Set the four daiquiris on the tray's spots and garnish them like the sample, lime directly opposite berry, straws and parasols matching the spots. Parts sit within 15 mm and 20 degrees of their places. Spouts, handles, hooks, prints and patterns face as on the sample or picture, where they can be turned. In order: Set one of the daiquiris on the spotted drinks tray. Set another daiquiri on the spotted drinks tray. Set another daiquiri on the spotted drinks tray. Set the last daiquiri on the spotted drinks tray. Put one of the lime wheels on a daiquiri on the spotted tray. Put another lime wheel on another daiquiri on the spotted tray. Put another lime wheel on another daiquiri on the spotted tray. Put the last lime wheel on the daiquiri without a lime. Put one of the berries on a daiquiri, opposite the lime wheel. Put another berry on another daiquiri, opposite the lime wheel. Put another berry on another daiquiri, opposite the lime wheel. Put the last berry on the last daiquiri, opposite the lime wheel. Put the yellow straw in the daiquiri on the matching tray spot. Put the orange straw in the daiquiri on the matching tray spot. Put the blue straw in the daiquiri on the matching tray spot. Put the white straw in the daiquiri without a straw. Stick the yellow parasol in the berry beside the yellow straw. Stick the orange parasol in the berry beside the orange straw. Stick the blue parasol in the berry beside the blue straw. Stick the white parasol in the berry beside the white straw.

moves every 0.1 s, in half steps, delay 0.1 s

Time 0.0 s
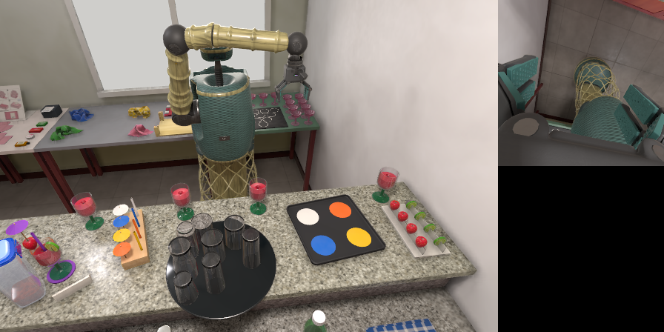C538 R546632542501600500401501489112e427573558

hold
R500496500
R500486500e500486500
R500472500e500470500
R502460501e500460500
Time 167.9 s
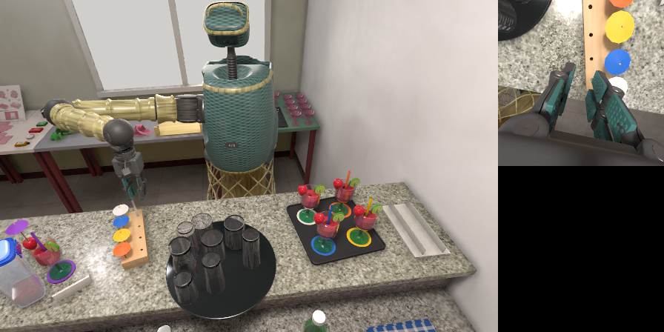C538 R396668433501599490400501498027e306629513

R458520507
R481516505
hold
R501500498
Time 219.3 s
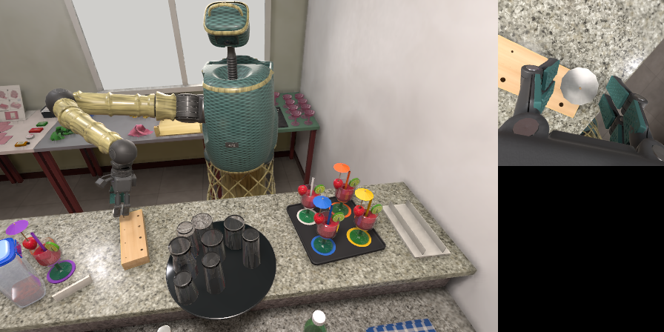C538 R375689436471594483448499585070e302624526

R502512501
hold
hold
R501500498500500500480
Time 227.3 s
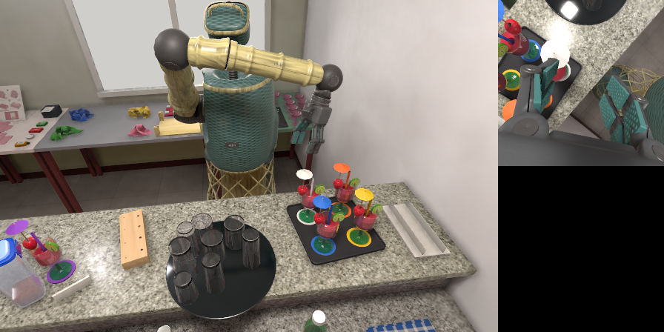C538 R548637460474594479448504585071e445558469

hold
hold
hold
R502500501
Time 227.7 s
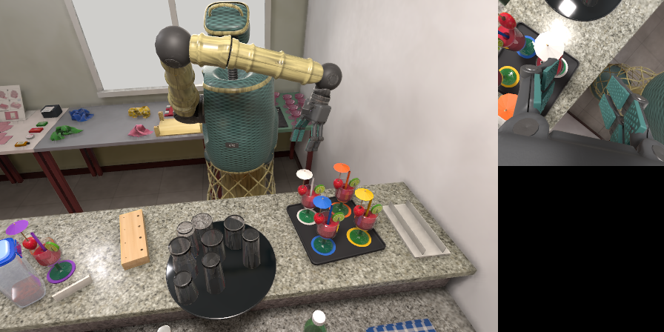C538 R548638462474594480448504585071e446557470

hold
hold
hold
R502500501
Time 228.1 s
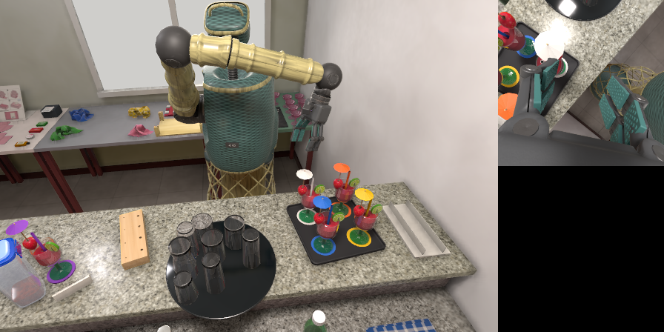C538 R548638462474594480448504585071e446557470

hold
hold
hold
hold
hold
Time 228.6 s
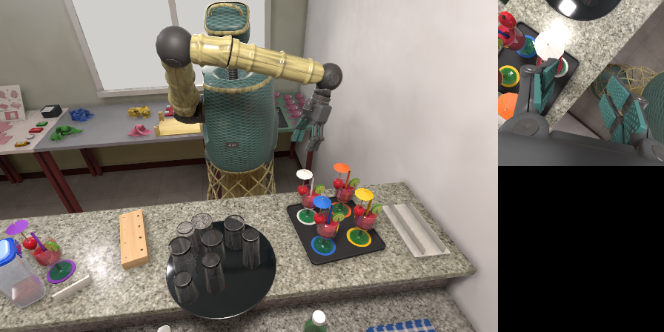C538 R548638462474594480448504585071e446557470

hold
hold
hold
hold
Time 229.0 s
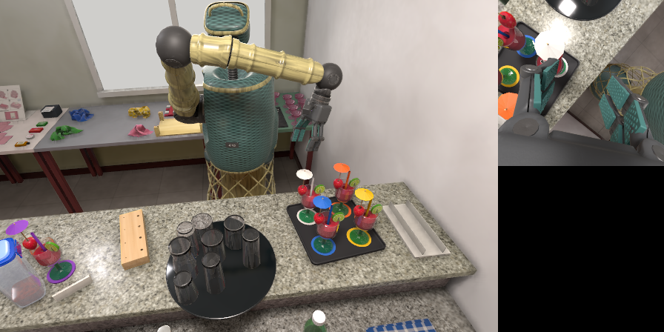C538 R548638462474594480448504585071e446557470

done
